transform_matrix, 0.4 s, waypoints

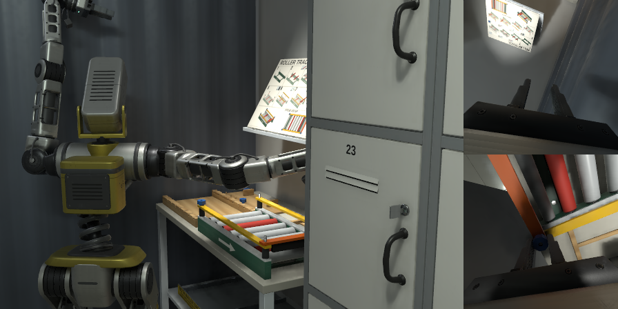R -151 -730 117, 0 0 -100, 95 32 0, 27. L 312 44 757, 40 -87 -28, 88 45 -13, 41. Camera -1574 -544 551, 98 8 -16, 7 -100 -1
right matrix: -0.316 0.949 0.002 -0.151 0.949 0.316 -0.001 -0.730 -0.002 0.002 -1.000 0.117; gripper: 0.027
left matrix: -0.240 0.883 0.404 0.312 0.198 0.452 -0.870 0.044 -0.950 -0.129 -0.284 0.757; gripper: 0.041

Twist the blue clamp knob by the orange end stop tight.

right matrix: -0.318 0.948 0.002 -0.151 0.948 0.318 -0.001 -0.730 -0.002 0.002 -1.000 0.119; gripper: 0.038
left matrix: -0.240 0.883 0.403 0.312 0.198 0.452 -0.870 0.044 -0.950 -0.129 -0.284 0.757
